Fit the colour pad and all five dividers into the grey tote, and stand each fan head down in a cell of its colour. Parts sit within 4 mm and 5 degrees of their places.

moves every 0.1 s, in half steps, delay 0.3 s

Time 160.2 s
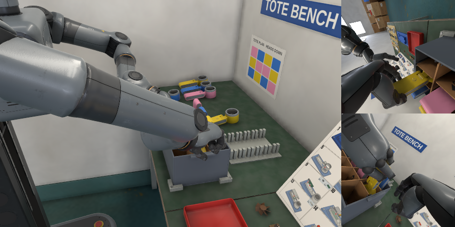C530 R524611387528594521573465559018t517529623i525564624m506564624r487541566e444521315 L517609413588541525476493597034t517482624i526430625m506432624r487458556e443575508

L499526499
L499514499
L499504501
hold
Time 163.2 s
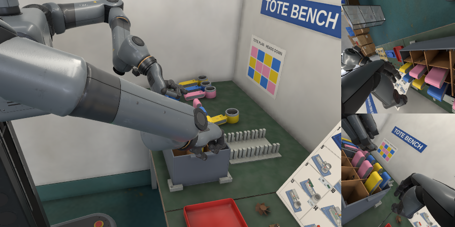C530 R524611387528594521573465559018t517529623i525564624m506564624r487541566e444521315 L505593442590544504523446581045t517484624i526423625m506423625r487460566e431528533

L475494606548540514500
L469496615554546516500e452476515
L462502625558552520500e457502527
L461514629561554520500e466502520
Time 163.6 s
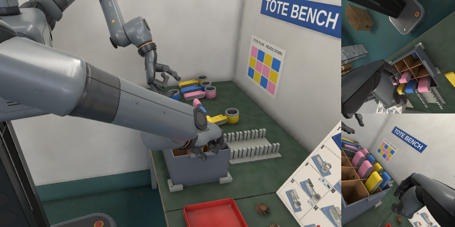C530 R524611387528594521573465559018t517529623i525564624m506564624r487541566e444521315 L499592462585553494548427549045t517484624i526423625m506423625r487460566e417501529

L462528625560554519500e478500512
L465550614557550516500
L467568605553546515500e499534524
L469582601550544515500e503560537
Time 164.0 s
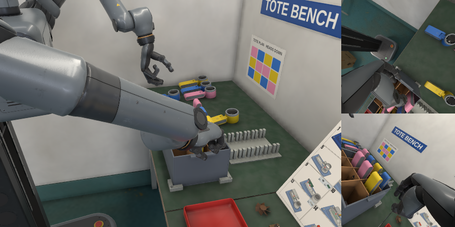C530 R524611387528594521573465559018t517529623i525564624m506564624r487541566e444521315 L489595492572568488567427485045t517484624i526423625m506423625r487460566e408501534

L470590599548542514500e503574540
L470592597547542512500e503580537
L470590594545542511500e493580535
L470590591545542511500e495574528
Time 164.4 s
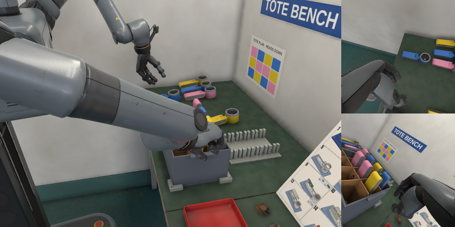C530 R524611387528594521573465559018t517529623i525564624m506564624r487541566e444521315 L482612514561579493560449439045t517484624i526423625m506423625r487460566e408512541

L470588585545540511500e493574524
L473576577538534509500
L477564564531528508500
L485548547524522504500e497538509
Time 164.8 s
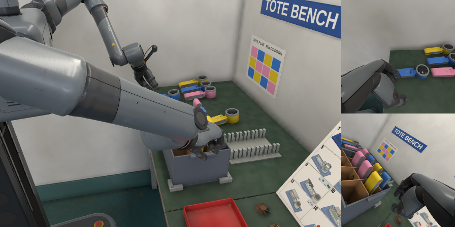C530 R524611387528594521573465559018t517529623i525564624m506564624r487541566e444521315 L476629532553585502543475413045t517484624i526423625m506423625r487460566e407528548

L489532531517516503500e487538510
L493516516
hold
L500500500500500500500
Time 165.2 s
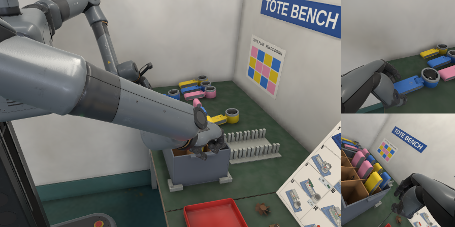C530 R524611387528594521573465559018t517529623i525564624m506564624r487541566e444521315 L472643546550586511524498403045t517484624i526423625m506423625r487460566e406537549

hold
L500504500
L499518501
L499530504
L500534503
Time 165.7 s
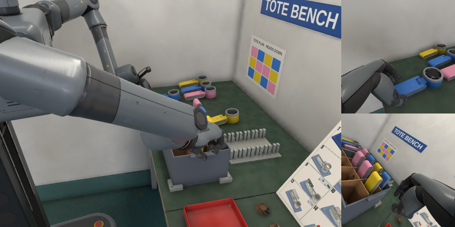C530 R524611387528594521573465559018t517529623i525564624m506564624r487541566e444521315 L472643546550586511524499403045t517484624i526423625m506423625r487460566e406538550

L500530500
L500518500
hold
hold
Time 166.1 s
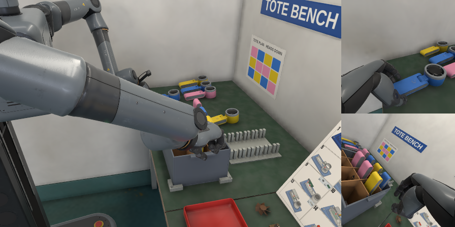C530 R524611387528594521573465559018t517529623i525564624m506564624r487541566e444521315 L472650547550586511524499403045t517484624i526423625m506423625r487460566e409542549

Lt499499500i500501500m500501500
Lt499495500i499506500m500505500
hold
Lt500495500i499506500m500505500
Lt501500500i500501500m500506500
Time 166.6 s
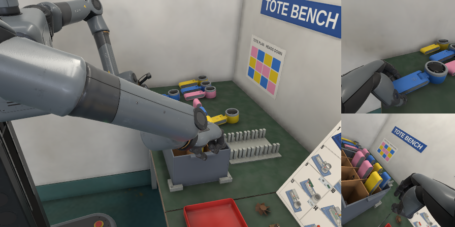C530 R524611387528594521573465559018t517529623i525564624m506564624r487541566e444521315 L472651547550586511524499403044t517483624i526423625m506423625r487460566e409542549

Lt501492499i500505499m500504499
Lt502479495i499511497m500508497r500499498
Lt503467490i499516496m500513495r500500497
Lt503466489i499516496m500514495
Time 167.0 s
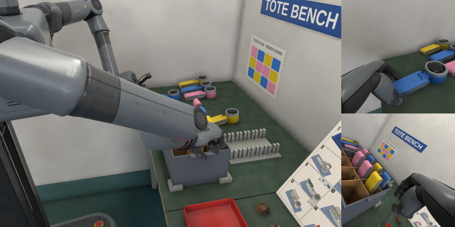C530 R524611387528594521573465559018t517529623i525564624m506564624r487541566e444521315 L472651547550586511524499403037t517482624i526428625m506429625r487460566e409542549

L500484500t503466489i499518495m500515494r500500497
L499460499t504467489r500500497
L501450482497490500500
L502452455491476497500r500500497
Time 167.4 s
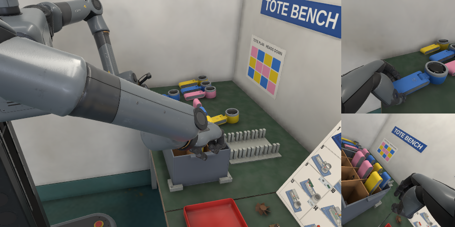C530 R524611387528594521573465559018t517529623i525564624m506564624r487541566e444521315 L472651547550586511524499403034t516479623i526428625m506428625r487460563e408541549

L505456429484462496500
L512456414477452495500
L517452402470444490500r500499498
L521444395466436483500
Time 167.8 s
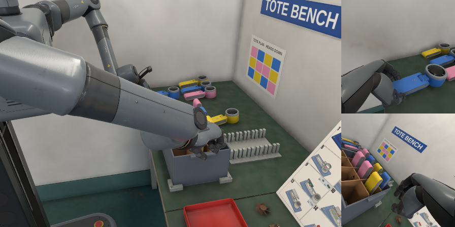C530 R524611387528594521573465559018t517529623i525564624m506564624r487541566e444521315 L472639538549586513539492408034t516479623i526428625m506428624r487460559e409537548

L524438395463434481500e532482481
L528434394461434476500r500499499e527480484
L531430393460434472500e518484487
L533432395459436471500e513486490
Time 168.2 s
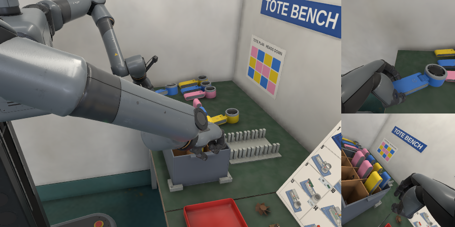C530 R524611387528594521573465559018t517529623i525564624m506564624r487541566e444521315 L476628516551585514572466440034t516479624i526428625m506428624r487459558e416534545

L533432395459440468500e510484490
L533432395460442467500
L531432394459444465500
L531434391457446464500
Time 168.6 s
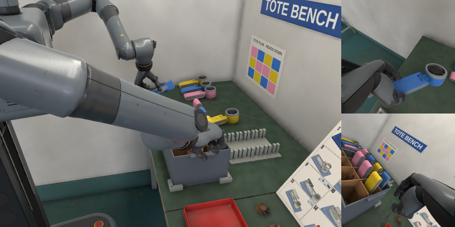C530 R524611387528594521573465559018t517529623i525564624m506564624r487541566e444521315 L483612493562577516578438492034t516479624i526428625m506428624r487458557e420530542

L532438389456448465500
L531442388454452464500
L528444385453454462500e534516480
L525448382451456461500e545528468
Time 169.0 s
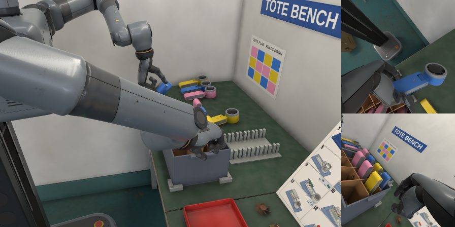C530 R524611387528594521573465559018t517529623i525564624m506564624r487541566e444521315 L489600473571567521558427536034t516479624i526428625m506429624r487458557e423530539

L524454381446458461500e548550468
L520462385441462460500e546572464
L517470402442468463500e539582463
L513480423444476468500e522590471
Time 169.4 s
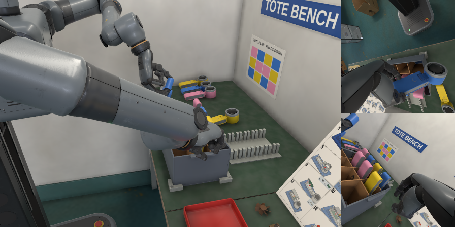C530 R524611387528594521573465559018t517529623i525564624m506564624r487541566e444521315 L495587449580554526518436575034t516479624i526428625m506429624r487458557e433537533

L509490448453482474500
L504496467460488478500
L504498482469492483500
L503500491479494490500
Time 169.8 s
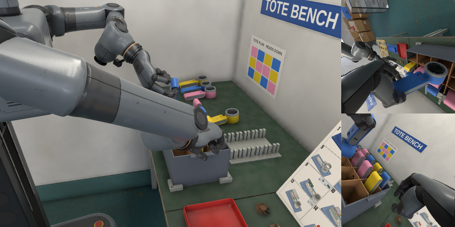C530 R524611387528594521573465559018t517529623i525564624m506564624r487541566e444521315 L500582429586544525484476596034t516479624i526428625m506429624r487458557e438555526

L501500496487498496500
L500500497494500497500
hold
hold
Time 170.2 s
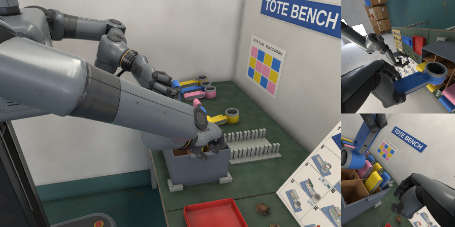C530 R524611387528594521573465559018t517529623i525564624m506564624r487541566e444521315 L500582426588541522478494597034t516479624i526428625m506428624r487458557e436565526

L499502501
L501512504497498500500
L503522506493498502500
L501528504
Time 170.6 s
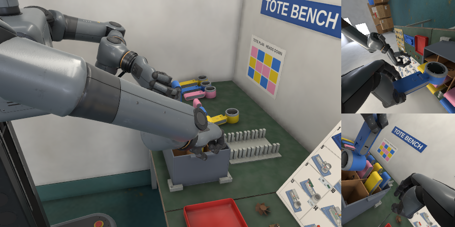C530 R524611387528594521573465559018t517529623i525564624m506564624r487541566e444521315 L501582426589541522478495598034t516479624i526428625m506428624r487458557e436565526

L500532503
L500540500
L499548499
L500560500e487530496
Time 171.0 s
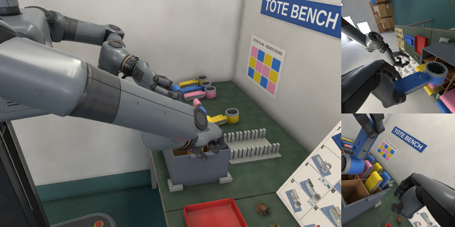C530 R524611387528594521573465559018t517529623i525564624m506564624r487541566e444521315 L501588427588542521477498597034t516479624i526428625m506428624r487458557e434570526

L497568500e486532495
L497572500e483536495
L499568499
L500554500
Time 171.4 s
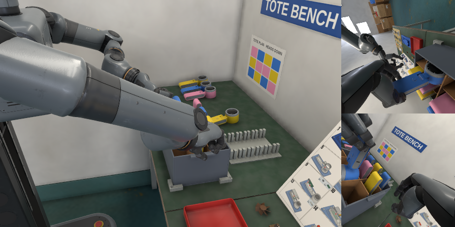C530 R524611387528594521573465559018t517529623i525564624m506564624r487541566e444521315 L501601427588542522477498597034t516479624i526428625m506428624r487458557e431577526

L500538500
L499530499
L497524500
L499514501
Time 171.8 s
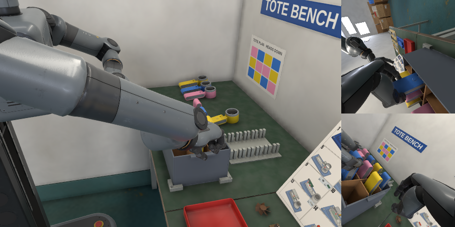C530 R524611387528594521573465559018t517529623i525564624m506564624r487541566e444521315 L501612427588542522477498597034t516479624i526428625m506428624r487458557e427584524

hold
hold
L500500500t503475493i499514497m500511497r500499500
Lt501491498i500505499m500504499
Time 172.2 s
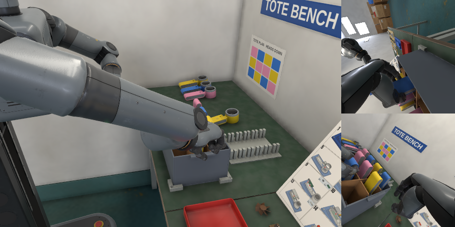C530 R524611387528594521573465559018t517529623i525564624m506564624r487541566e444521315 L501617427588542522477498597034t516479624i526428625m506428624r486458557e426585524

Lt500501500i500499500m500499500r500501500
Lt500501500i500499500r500501500
Lt500501500i500498500m500498500
Lt500501500i500498500m500498500
Lt500505500i500495500m500495500r500500502
Lt501504500r500501505
Lt501502500i500498500m500498500r500501505
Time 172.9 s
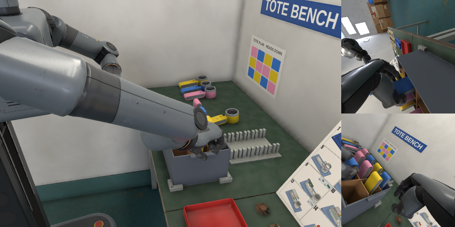C530 R524611387528594521573465559018t517529623i525564624m506564624r487541566e444521315 L501617427588542522477498597040t516482624i526426625m506426624r487458557e426585524

Lr500501506
Lt500499500i500501500m500501500r500500505
Lt500499500r500500504
L497496500
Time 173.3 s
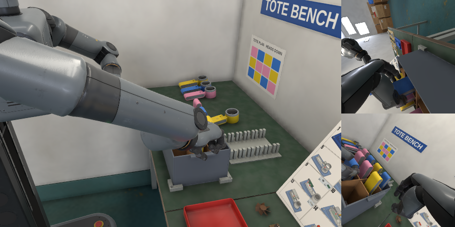C530 R524611387528594521573465559018t517529623i525564624m506564624r487541566e444521315 L501617427588542522477498597047t517485624i526422625m506422624r487459562e426585524

L493478499
L490456499
L494434506499498504500e517460514
L504418518499498507500e519442524
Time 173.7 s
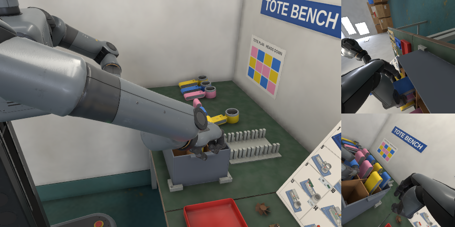C530 R524611387528594521573465559018t517529623i525564624m506564624r487541566e444521315 L501616427588542522477498597045t517484624i526423625m506423624r487460566e427585524

L526416545496496513500e509428537
L545426569495496520500
L558454590492494526500
L566484604491494530500
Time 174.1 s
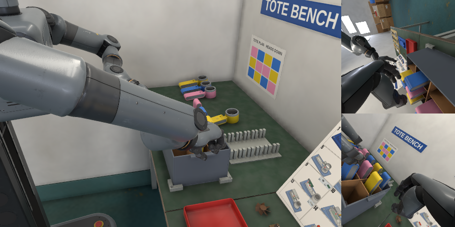C530 R524611387528594521573465559018t517529623i525564624m506564624r487541566e444521315 L501601430586546522477498597045t517484624i526423625m506423624r487460566e429573529

L572498609491494533500
L572498609491492533500
L571502608489492534500
L569510607491492533500
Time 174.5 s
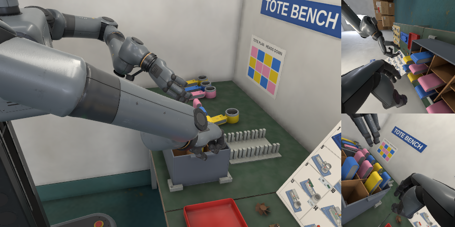C530 R524611387528594521573465559018t517529623i525564624m506564624r487541566e444521315 L513593450575563521473499596045t517484624i526423625m506423624r487460566e425555539

L564530601490492530500
L558554593490494527500
L545582572493496521500
L530604549495496517500
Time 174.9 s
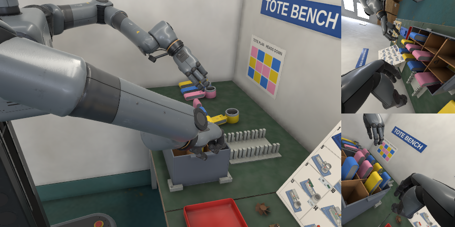C530 R524611387528594521573465559018t517529623i525564624m506564624r487541566e444521315 L528595473557580519468499595045t517484624i526423625m506423624r487460566e425540540

L519618529497498511500e527556476
L510620518500500506500e522558474
L506616511500500503500e517562474
L504604507e515560473
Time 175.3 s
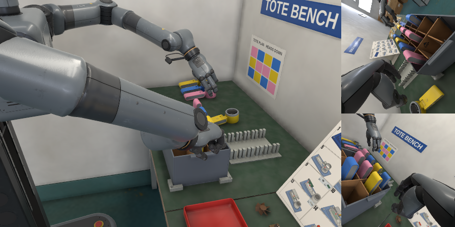C530 R524611387528594521573465559018t517529623i525564624m506564624r487541566e444521315 L537618488542589516466500594045t517484624i526423625m506423624r487460566e432549534

L503580506500500503500
L503554506
L499530501500500500500
hold
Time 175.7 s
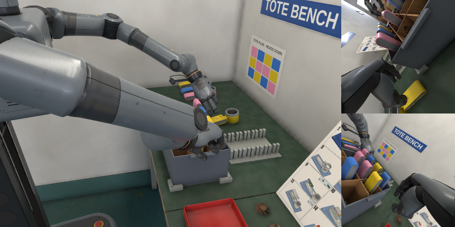C530 R524611387528594521573465559018t517529623i525564624m506564624r487541566e444521315 L539639490541590516465499594045t517484624i526423625m506423624r487459566e435562529

hold
hold
L500500500
L500504500
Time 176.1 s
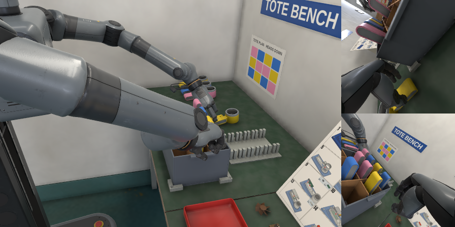C530 R524611387528594521573465559018t517529623i525564624m506564624r487541566e444521315 L539644490540590515465499594045t517484624i526423625m506423624r487459566e435564527

L496518501
L493528504500498500500
L493532504
L493526504
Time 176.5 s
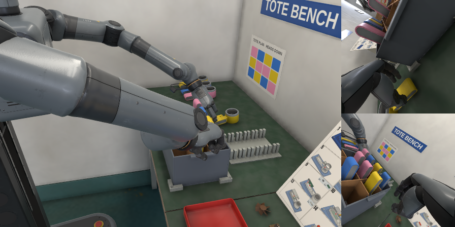C530 R524611387528594521573465559018t517529623i525564624m506564624r487541566e444521315 L538647491540590516465499594045t517484624i526423625m506423624r487460566e435565527

L496514501
hold
L500500500
hold
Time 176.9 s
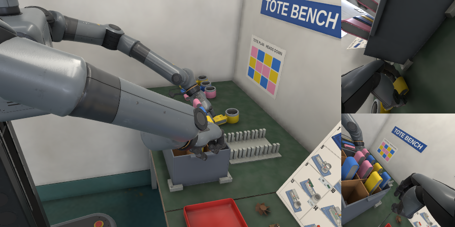C530 R524611387528594521573465559018t517529623i525564624m506564624r487541566e444521315 L537651492540590516464499593045t517484624i526423625m506423624r487460566e434568527

hold
Lt500496500i500505500m500504500
Lt500495500i499506500m500505500
Lm500505500
Lt500499500i499506500m500505500
Lt501492499i500505499m500503499
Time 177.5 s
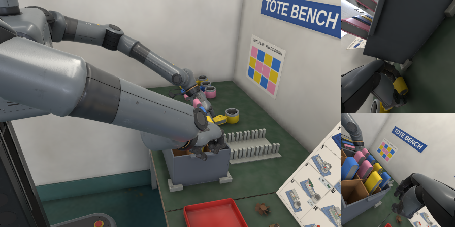C530 R524611387528594521573465559018t517529623i525564624m506564624r487541566e444521315 L537651492540590516464499593039t517481624i526426625m506426625r487460566e434568526

Lt502479495i499510497m500508497r500500497
Lt503467490i499514496m500513495
Lt503467490i499515496r500500497
L500492500t503467490i499517496m500515495r500500497
L500472500t503468490r500500497
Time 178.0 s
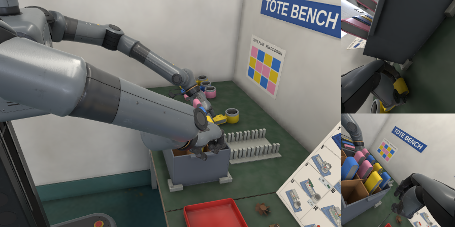C530 R524611387528594521573465559018t517529623i525564624m506564624r487541566e444521315 L537651492540590516464499593035t517479623i526429625m506428624r487459564e434568526

L499454504501504501500e499466516
L499448518511514503500m500516494r500500497
L498448528523524505500
L496448530534534508500
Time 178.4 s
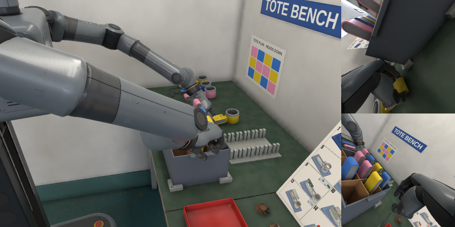C530 R524611387528594521573465559018t517529623i525564624m506564624r487541566e444521315 L537647492540590516465499594034t516479623i526429625m506428625r487459561e434565528

L496440524541542509500t504468490r500499498
L492426511548550511500
L486410497554554511500
L477396483558554512500r500499499e521418479
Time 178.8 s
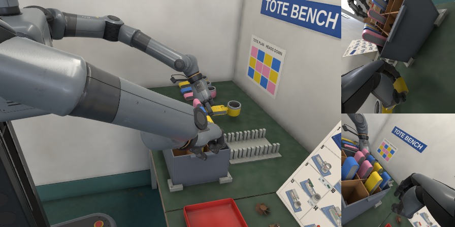C530 R524611387528594521573465559018t517529623i525564624m506564624r487541566e444521315 L536636498540588525486479597034t516479623i526429625m506428625r487459559e437556528

L471390475560554511500e518412476
L464390468560554511500e511414474
L457394467560552513500
L453396465561552512500
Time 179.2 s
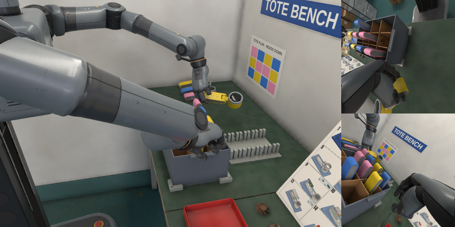C530 R524611387528594521573465559018t517529623i525564624m506564624r487541566e444521315 L533615496547578542526443578034t516479623i526429625m506428625r487458557e440539524

L449402464561552512500
L446410464562550513500t506468490r500499500e500430463
L444420463562550513500e497434460
L446432464561550515500e494442463
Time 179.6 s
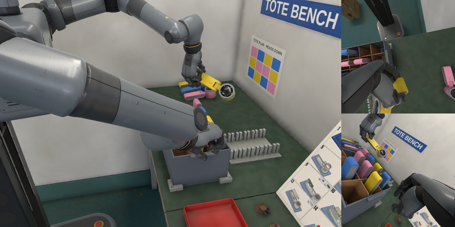C530 R524611387528594521573465559018t517529623i525564624m506564624r487541566e444521315 L524592489560561551554421529034t515479623i526429625m506428625r486458557e441523519

L447446465561550515500e494448463
L450458465561550515500
L457474464561550515500e498458451
L467492462560548516500e499454432
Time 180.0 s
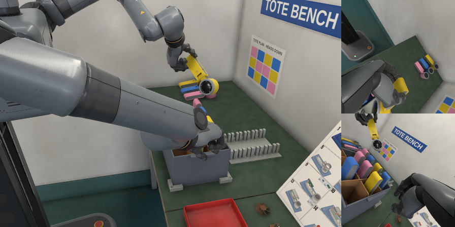C530 R524611387528594521573465559018t517529623i525564624m506564624r487541566e444521315 L511574480577542548561430462034t516479623i526429625m506428624r486457557e440510511

L478508462555544515500e506468431
L492524462551540513500
L505536463544534512500
L512542467534528511500
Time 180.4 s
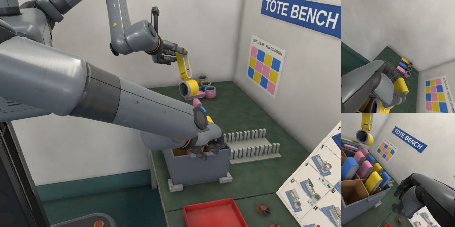C530 R524611387528594521573465559018t517529623i525564624m506564624r487541566e444521315 L504571473587533536547460421034t516479623i526429625m506428624r486457557e440501498

L515540470527524510500
L515532476520516505500
L511522483513510504500
L504510493506506503500
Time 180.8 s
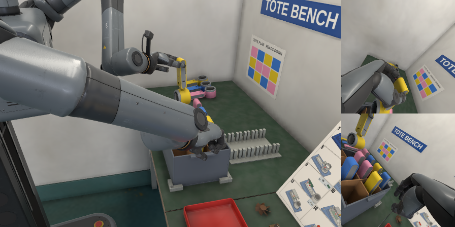C530 R524611387528594521573465559018t517529623i525564624m506564624r487541566e444521315 L506580464592532522526494404034t517479623i526429625m506428624r486457557e445505486

hold
L499500501
hold
L499502499
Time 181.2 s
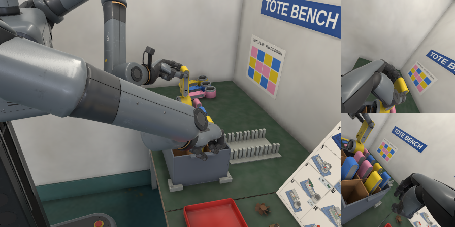C530 R524611387528594521573465559018t517529623i525564624m506564624r487541566e444521315 L508583461592533520521500402034t517479623i526429625m506428624r486457557e446507483

L497510503494500500500
L496518504490500499500
L496524504
L499530501
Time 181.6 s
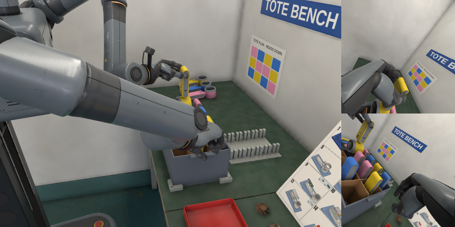C530 R524611387528594521573465559018t517529623i525564624m506564624r487541566e444521315 L507584461592533519521498402034t517479623i526429625m506428624r486457557e446508483

L500542500
L500552500500502500500
L500562500
L499570501
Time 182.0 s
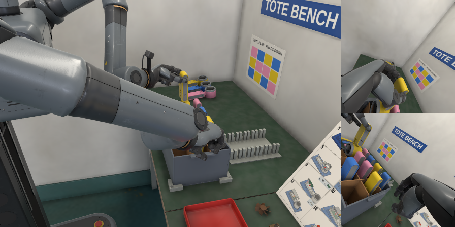C530 R524611387528594521573465559018t517529623i525564624m506564624r487541566e444521315 L507591462593533518521496402034t517479623i526429625m506428624r486457557e449513483

L497570500
L499564499
L500550500
L500536500
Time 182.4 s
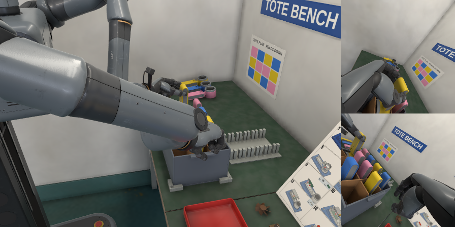C530 R524611387528594521573465559018t517529623i525564624m506564624r487541566e444521315 L507604462593533518520496402034t517479623i526429625m506428624r486457557e452523479

L499528501
L497520500
L497510500
hold
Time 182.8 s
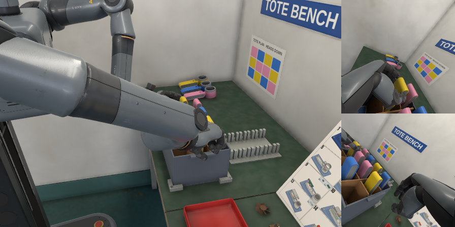C530 R524611387528594521573465559018t517529623i525564624m506564624r487541566e444521315 L507616462593533518520496402034t517479623i526429625m506428624r486457557e454531477

L500502500
hold
Lt503478495i499512498m500510497
Lt501495499i500503499m500502499
